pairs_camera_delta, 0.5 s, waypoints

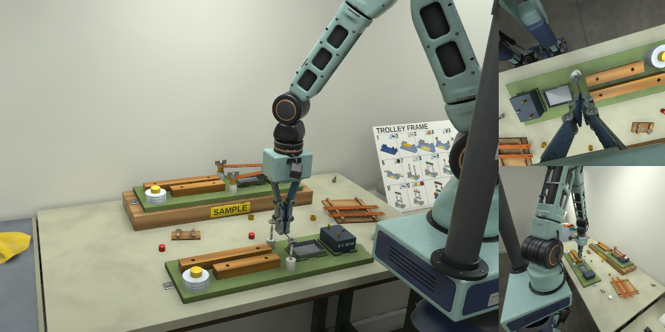R 77 137 1141, -4 94 35, -92 10 -39, 2. Base. Camera 627, 4 -94 -35

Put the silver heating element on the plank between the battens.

position x=-2 y=+24 z=+10 rotation rx=-0.2 ry=+0.2 rz=+0.2 grip=-2 | base forward=+0 left=+0 turn_left=+0.0
